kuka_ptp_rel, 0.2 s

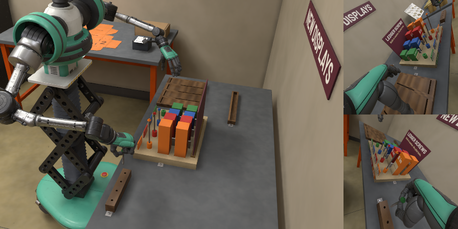R joints -12 59 7 101 90 -60 -48, 406 -363 923, 2 8 -100, 70 71 7, 0, tips 17 35 106, 19 52 108, 6 44 68, -10 40 60, -21 40 55. L joints -17 71 4 109 95 -42 -40, 421 329 952, 12 -10 -99, -72 67 -15, 96, tips 15 12 123, 21 -105 124, 4 -107 126, -13 -107 122, -28 -105 102. Torso joints 361. Base. Camera 764 -1321 1804, -15 81 -56, 97 22 5

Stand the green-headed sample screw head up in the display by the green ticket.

R: PTP_REL {A1 1.55, A2 0.86, A3 -3.21, A4 7.42, A5 -4.91, A6 1.61, A7 9.82}
R: GRIP(0.5)
R: SET_middle({middle_x 0.0, middle_y 0.1, middle_z -1.8})
R: SET_ring({ring_x 0.1, ring_y 0.9, ring_z -1.4})
R: SET_little({little_x -0.2, little_y 1.2, little_z -1.9})
L: PTP_REL {A1 -0.15, A2 0.01, A3 0.10, A4 0.09, A5 -0.06, A6 0.06, A7 0.06}
L: GRIP(95.8)
